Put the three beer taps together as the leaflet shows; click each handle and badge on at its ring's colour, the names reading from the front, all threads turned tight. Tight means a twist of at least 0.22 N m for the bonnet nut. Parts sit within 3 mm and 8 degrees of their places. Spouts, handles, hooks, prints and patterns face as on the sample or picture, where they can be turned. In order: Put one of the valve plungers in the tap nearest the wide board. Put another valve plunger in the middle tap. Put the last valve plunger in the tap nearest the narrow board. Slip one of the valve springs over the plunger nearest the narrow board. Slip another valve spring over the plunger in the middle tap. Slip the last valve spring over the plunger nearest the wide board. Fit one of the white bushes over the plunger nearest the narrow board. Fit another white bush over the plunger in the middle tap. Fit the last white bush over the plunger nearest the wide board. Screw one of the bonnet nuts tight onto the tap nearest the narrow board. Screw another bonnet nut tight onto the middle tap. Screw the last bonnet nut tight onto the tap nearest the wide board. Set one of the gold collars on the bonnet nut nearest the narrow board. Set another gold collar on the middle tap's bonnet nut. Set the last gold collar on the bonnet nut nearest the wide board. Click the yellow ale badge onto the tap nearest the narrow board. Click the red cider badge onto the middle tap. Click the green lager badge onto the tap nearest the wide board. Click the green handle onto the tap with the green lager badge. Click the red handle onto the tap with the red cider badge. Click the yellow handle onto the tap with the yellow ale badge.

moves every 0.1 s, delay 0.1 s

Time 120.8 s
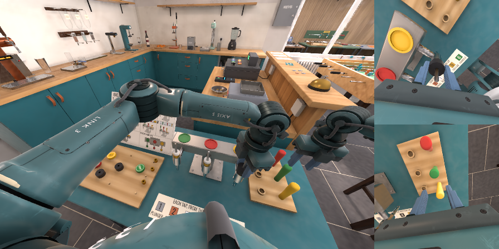C540 R603601315500600500595500470045e629526247 L546593309500600500506500400036e472534319 E511540

hold
hold
L500500500499500500511
hold
hold
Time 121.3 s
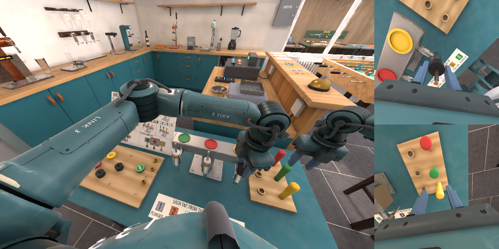C540 R603601315500600500595500470045e629526247 L546593309500600500506500400044e472534319 E511540

hold
L500500500500496500500
L500500500500478500500
L500500500500458500500
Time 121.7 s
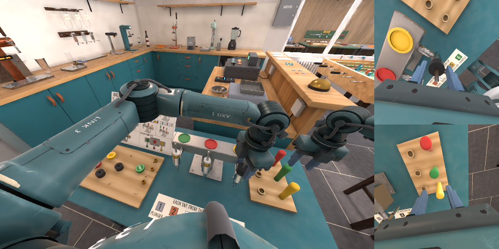C540 R603601315500600500595500470045e629526247 L546593308500600500519500402047e472534319 E511540

L500500500500449501500
L500500500500448501500
L500500500500447500500e500495500
L500500500500447500500
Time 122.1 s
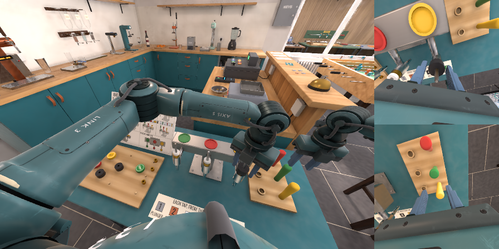C540 R603601315500600500595500470045e629526247 L546593309500600500582500442047e472533319 E511540

L500500500500446500500
L500501500500447501500
L500500500500447501500
L500500500500447500500
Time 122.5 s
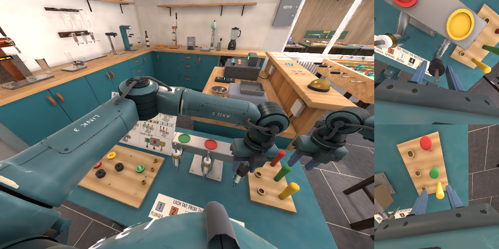C540 R603601315500600500595500470045e629526248 L546594309500600500598500518047e472532319 E511540

L500500500500447500500
L500500500500447500500
L501500500500447501500
L500500500500447501500
